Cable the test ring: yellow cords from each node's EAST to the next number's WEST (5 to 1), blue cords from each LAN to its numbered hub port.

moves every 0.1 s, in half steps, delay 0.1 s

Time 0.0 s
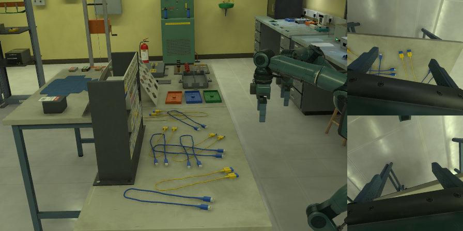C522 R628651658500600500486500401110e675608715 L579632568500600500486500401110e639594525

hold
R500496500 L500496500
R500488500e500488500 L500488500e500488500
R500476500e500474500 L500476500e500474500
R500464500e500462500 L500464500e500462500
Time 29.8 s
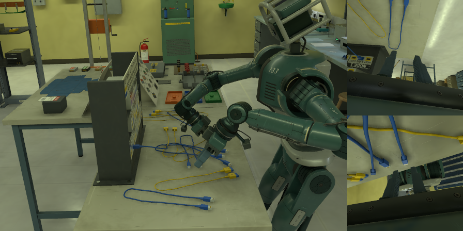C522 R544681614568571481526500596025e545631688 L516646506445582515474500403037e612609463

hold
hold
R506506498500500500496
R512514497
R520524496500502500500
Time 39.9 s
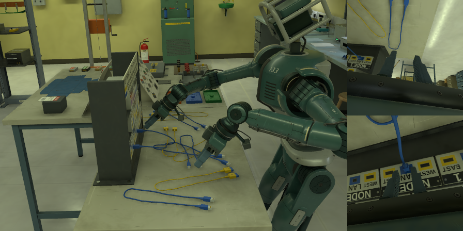C522 R466661622429571500499499400025e544629686 L516646506445582515474500403037e613608463

R564504581499536488500e524496544
R545512612497548482500e526496544
R533518631494558479500e529498542
R527520639492562479500e533500543
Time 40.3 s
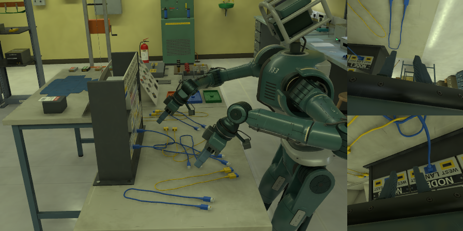C522 R479661638437576515475499403035e549629696 L516646506445582515474500403037e612609463

R525520636490560481500e533496541
R522532622489556483500e533500537
R518546602491546487500e528506526
R514560571495532492500
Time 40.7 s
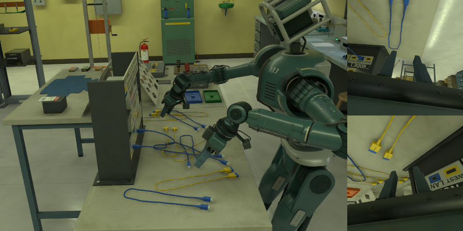C522 R484666666459585532436499423035e556628705 L516646506444582515474500403037e612609463

R509564543496520496500
R505556518498510498500
R500540506
R500520500
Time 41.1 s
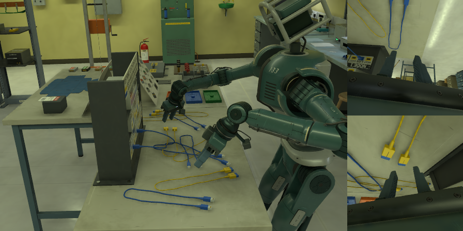C522 R486679677469588536424499435035e560632707 L516646506445582515474500403037e612609463

hold
hold
hold
R494510505500500500508
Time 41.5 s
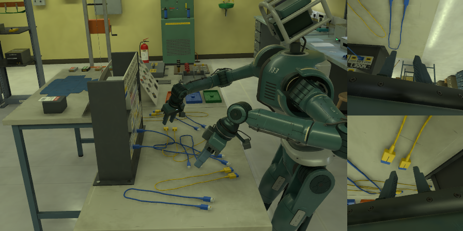C522 R486682677469588536424499435035e560633707 L516646506445582515474500403037e612609463

R489522509500498500500
R487536513
R487542513
R491534509
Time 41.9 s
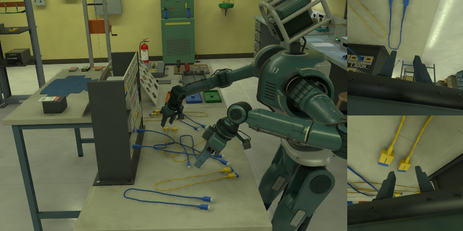C522 R484686679469588535424500435043e560634706 L516646506445582515474500403037e612609463

R496520506
hold
R498502500500500498500
hold
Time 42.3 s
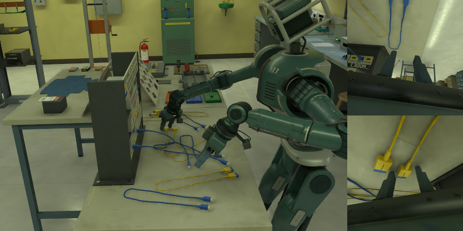C522 R483691680469588535424500434043e560636705 L516646506445582515474500403037e612609463

R500500500500500500460
R500500500500500500460
R500500500500500500460
R500502500
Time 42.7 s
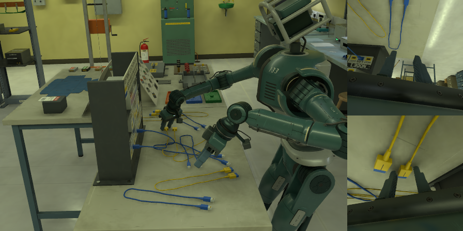C522 R483691680469588536424500434033e560636705 L516646506445582515474500403037e612609463

hold
hold
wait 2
R500502500500500500510
R500502500500500500504
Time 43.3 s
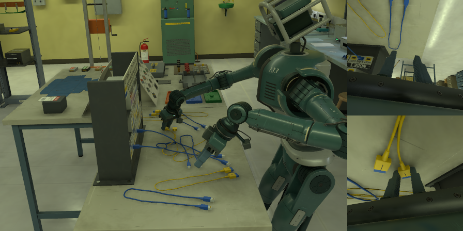C522 R482691680469588536424500434023e560636705 L516646506445582515474500403037e612609463

hold
R500500498
R502500496
hold
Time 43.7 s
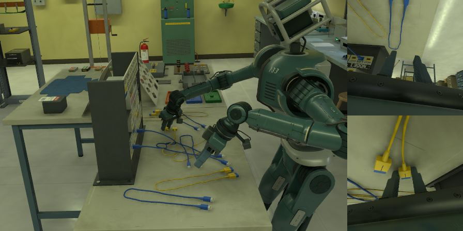C522 R483691680469588536424500434027e560636705 L516646506445582515474500403037e612609463

R502500498
R502500500500500500473
hold
hold
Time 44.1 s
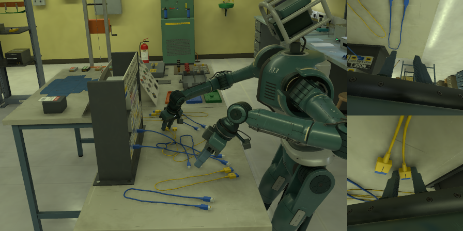C522 R483691679469588536425500434027e560636705 L516646506445582515474500403037e612609463

hold
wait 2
R498492500
R498480500
R500460500
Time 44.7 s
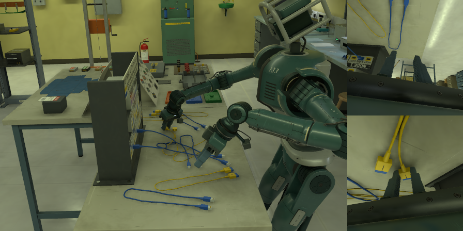C522 R483690680469588536425500434023e560636705 L516646506445582515474500403037e612609463

R500442500e495474512
R500422500500498500500e493466513
R498412498500494500500e493464511
R494418496500484500500
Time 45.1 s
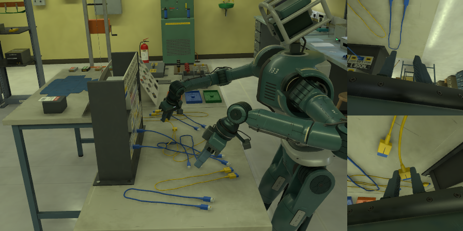C522 R483676680468588535425500433023e559631707 L516646506445582515474500403037e612609463

R493436493500470500500
R489462491500456500500
R485482489500446500500
R483496487500440500500
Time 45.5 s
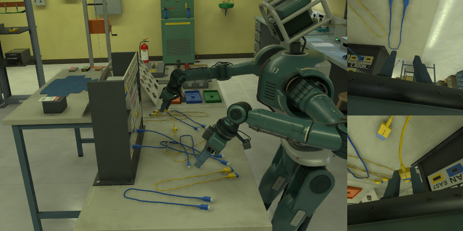C522 R481665678462588528440500420023e560625710 L516646506445582515474500403037e612609463

R483500485500438502500
R481502484500440502500
R475504486500448502500
R463506491500462502500
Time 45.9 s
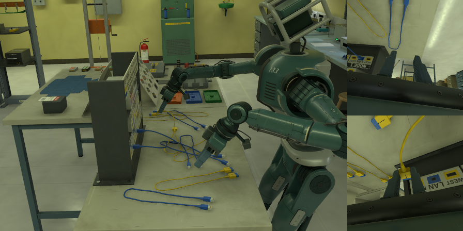C522 R477665675452588507485500401023e564624714 L516646506445582515474500403037e612609463

R454510494500476500500
R450510498500488500500e472498478
R454510500
R464506501
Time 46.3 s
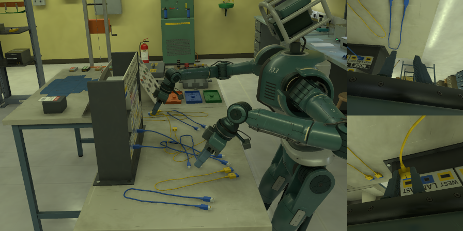C522 R467667674452587499501499400023e561624711 L516646506445582515474500403037e612609463

R478506500
R490502499
hold
hold
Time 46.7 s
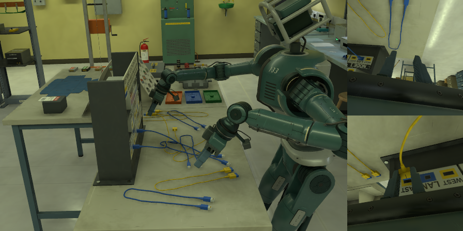C522 R463668673451587499500500400023e557625708 L516646506445582515474500403037e612609463

R500500500
hold
R494498502500500498500
R488498501
R486498501500500498500
R488500501
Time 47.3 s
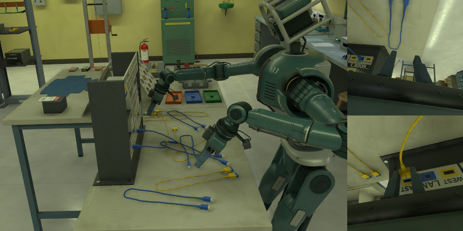C522 R462667674452588499500500400023e556624707 L516646506445582515474500403037e612609463

R488500501
R488500501
R486500501
R482502501
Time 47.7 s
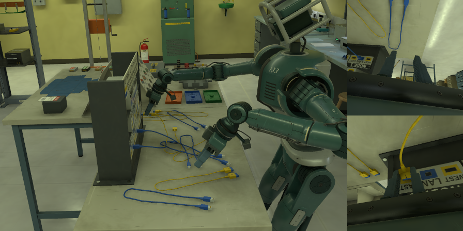C522 R460667674453588499500500400023e554624705 L516646506445582515474500403037e612609463

R480502502
R480504502
R478504502
R480504502
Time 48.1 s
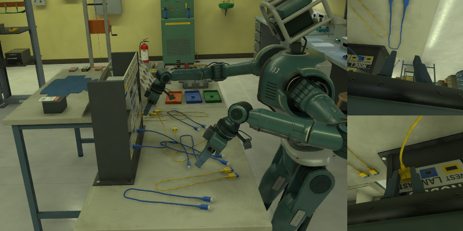C522 R458667674454589499501500400023e552624703 L516646506444582515474500403037e613609463

R482504503
R484504503
R488502503
R494502502
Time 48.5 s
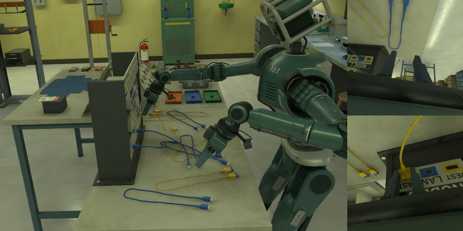C522 R457667674454589499500500400023e552624702 L516646506444582515474500403037e613609463

R494500502
hold
hold
R496500502
R500500500500500502512
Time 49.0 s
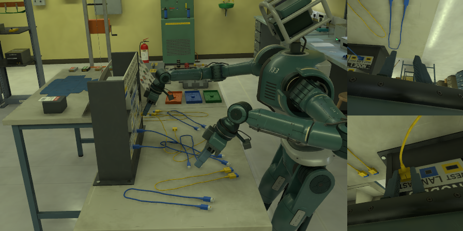C522 R457667674454589499500500400023e552624703 L516646506444582515474500403037e612609463

hold
hold
hold
R502498500
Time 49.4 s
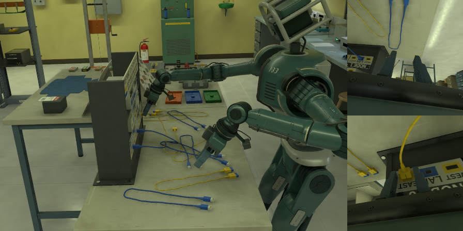C522 R457667674453588499500499400035e553624703 L516646506445582515474500403037e612609463

R502494500
R506490500
R520482500
R538476501
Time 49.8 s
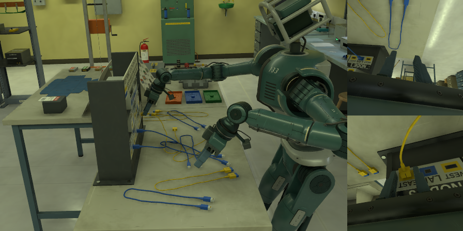C522 R458666674453588499500500400035e553624704 L516646506445582515474500403037e612609463

R560476499500504500500
R574480498500508500471
R577492496500520500500e539490537
R569502496500534500500e528496524
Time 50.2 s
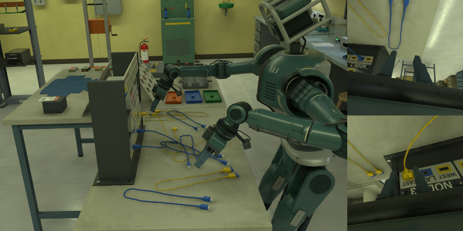C522 R469661674452588501498500400033e560623711 L516646506445582515474500403037e612609463

R553510494500552498500
R539516495500564498500
R529520492500570500500
R527520492500572500500
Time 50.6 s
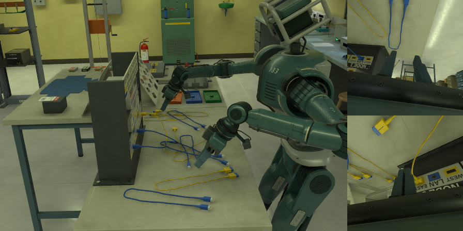C522 R481663673456588517464500407002e562624713 L516646506445582515474500403037e612609463

R529520492500574500500
R529520492500574500500e467518459
R529520490500574502500
R529520490500574502500e471510462
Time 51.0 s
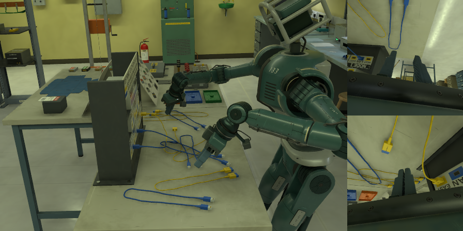C522 R487667671471588537421500438002e556629705 L516646506445582515474500403037e612609463

R529526492500568500500e474496472
R524532500500560500500e481484484
R519542510500546500500e492488495
R513546515498530500500e502502500
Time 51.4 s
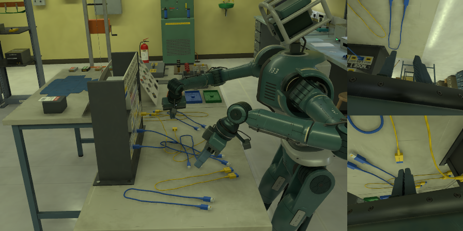C522 R493673670492588547401499484002e551629698 L516646506445582515474500403037e612609463

R507540517498514500500e506510502
R501532516
R499518510
R500506502500500500500
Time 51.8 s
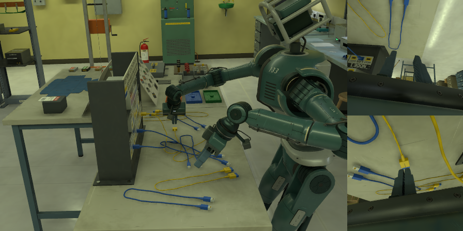C522 R495681674498588547400499498002e551630699 L516646506445582515474500403037e612609463

hold
hold
R500504504
R499510508
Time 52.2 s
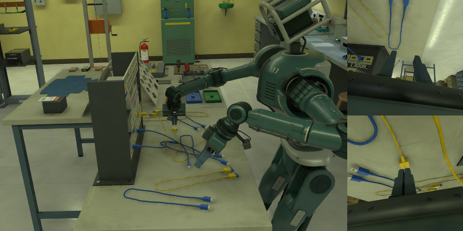C522 R495682674499588547400500498002e551630699 L516646506445582515474500403037e612609463

R501520512
R501526514500498500500
R501524512
R501516510500500500530
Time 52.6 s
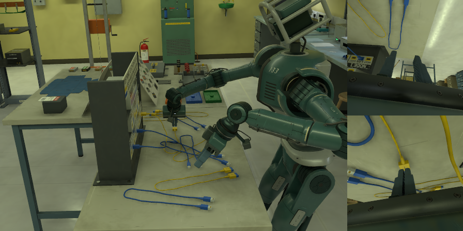C522 R495686676498588547400499497002e553631699 L516646506445582515474500403037e612609463

hold
hold
hold
hold
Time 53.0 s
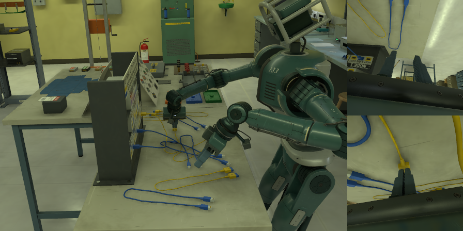C522 R495688677498588547400500497002e553632700 L516646506445582515474500403037e612609463

hold
hold
hold
R500502500
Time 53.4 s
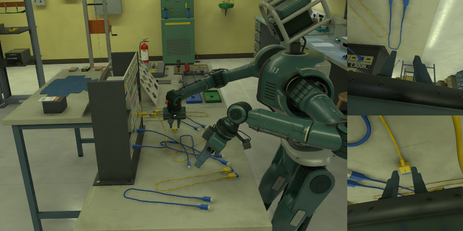C522 R495688677498588547400499497031e553632700 L516646506445582515474500403037e612609463

R500508500
R500514502
R500516504
R500514504
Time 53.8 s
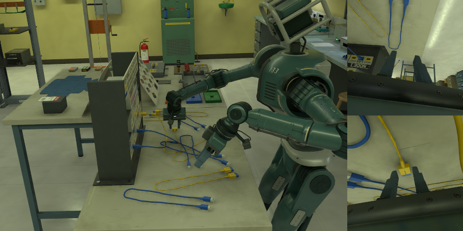C522 R495689677498588547400499497032e553632700 L516646506445582515474500403037e612609463

R500510502
hold
hold
R500500500500500500468
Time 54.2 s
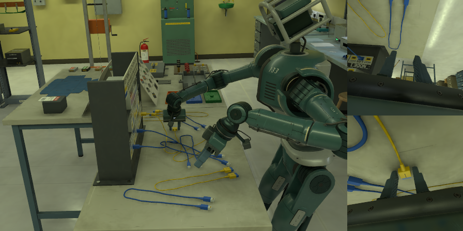C522 R495691678498588547400500497032e554633699 L516646506445582515474500403037e612609463

hold
hold
hold
hold
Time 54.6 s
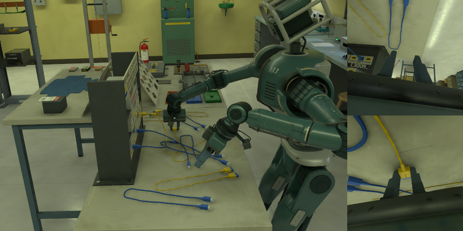C522 R495691678498588547400500497023e554633699 L516646506445582515474500403037e612609463

hold
R500492496
R501482492
R499466482
R500450472
R499430464500498500500e478464494
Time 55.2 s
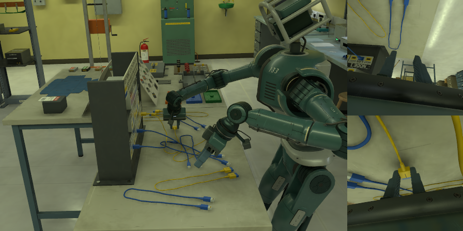C522 R495687676498588547400499497023e553632699 L516646506445582515474500403037e612609463

R497416458500496500500e472440496
R496418452500488500500e469430491
R490430447500478498500e469432483
R481454440500462498500e472440478
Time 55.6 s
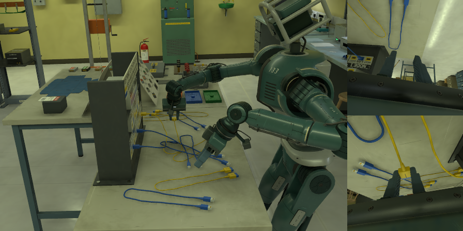C522 R495671667496588547400499493023e548622697 L516646506445582515474500403037e612609463

R475474432500450500500e476458474
R472490423500440500500e478478470
R470498419500436500500e482488472
R469500417500436502500
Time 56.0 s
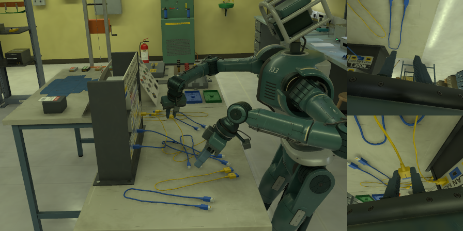C522 R490664653481588543409500459023e542612692 L516646506445582515474500403037e612608463

R469500415500436502500
R471500413500434500500
R471500413500434500500
R471500415500436502500
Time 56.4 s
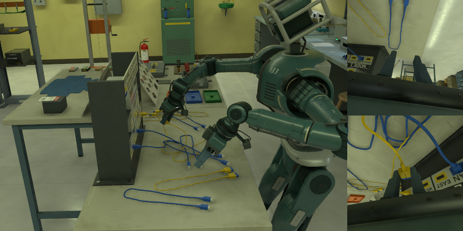C522 R484665635462588530438500422023e539611686 L516646506445582515474500403037e612609463

R473500416500436502500
R470502421500440502500
R466502431500448500500
R458506448500462500500
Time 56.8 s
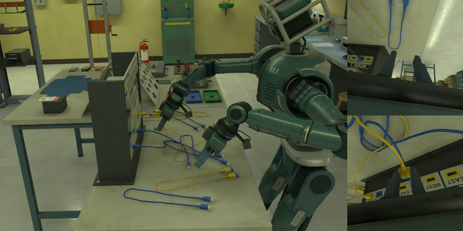C522 R478665617452587510480500402023e537612680 L516646506445582515474500403037e612609463

R451508466500474500500
R449510484
R452510496500496502500
R464508501
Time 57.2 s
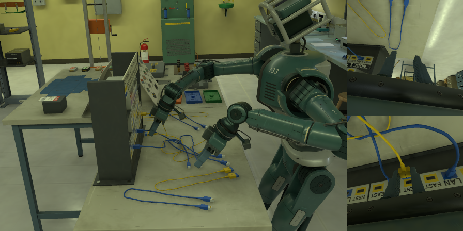C522 R469666609451587500500500400023e535613673 L516646506445582515474500403037e612609463

R476504502
hold
hold
R500500500
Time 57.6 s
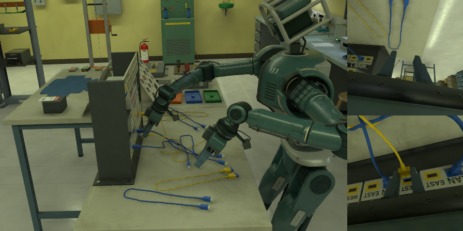C522 R463667609451587500501500400023e534614670 L516646506445582515474500403037e612609463

hold
R498500500
R494500500498500498500
R488500499498500496500
R486500499
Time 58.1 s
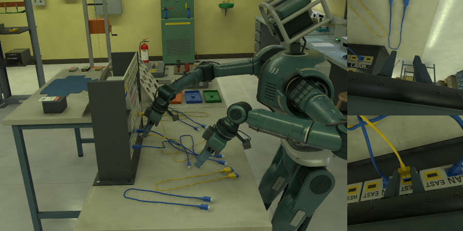C522 R463667609451587500500500400023e534614669 L516646506445582515474500403037e612609463

R488500499
R488500501
R488500501
R486500499
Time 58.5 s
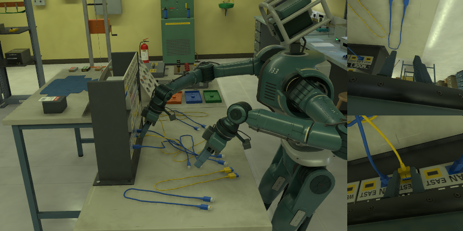C522 R460668609452588499500499400023e534614667 L516646506445582515474500403037e612609463

R480502500
R478504502
R478504502
R476506502
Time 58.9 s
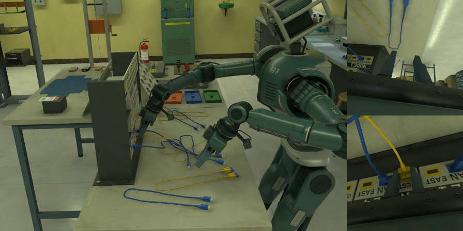C522 R458667608453589499500500400023e534614665 L516645506444582515474500403037e612609463

R474506502
hold
hold
R486504501
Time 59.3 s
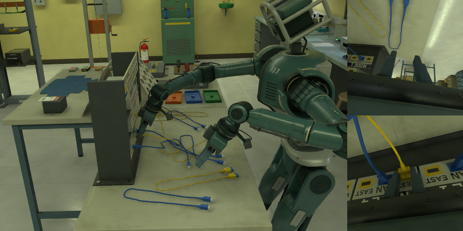C522 R457667608454589499501500400023e533614663 L517645506444582515474500403037e612609463

R492502501e500496504
Re502492506
R492502501
hold
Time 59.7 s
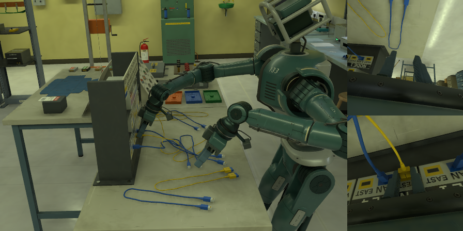C522 R457667608453588499501500400023e533613664 L516646506444582515474500403037e612609463

hold
R496500500
R500500500500500502512
hold
hold
